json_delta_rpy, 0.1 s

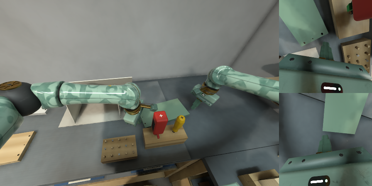R 458 -370 74, -2 18 -98, 88 47 6, 0. L 418 -49 72, 3 -18 -98, -85 51 -12, 0. Base. Head -9 45. Camera 166 -13 528, 70 -11 -71, -16 -99 0

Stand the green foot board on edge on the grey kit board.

{"right": {"position": {"x": 0.1, "y": -0.6, "z": -4.2}}, "left": {"position": {"x": -0.3, "y": -1.3, "z": -3.9}}}
